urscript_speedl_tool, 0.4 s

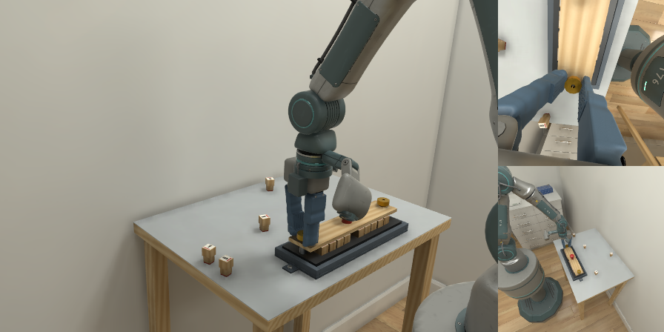R 123 432 805, 1 100 0, 55 -1 -83, 25. Camera 494, 1 34 94, 100 -2 0

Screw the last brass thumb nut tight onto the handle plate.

speedl(in_tool([-0.024, -0.010, 0.000, 0.01, -0.01, 2.09]), a=5)
rq_move(255)
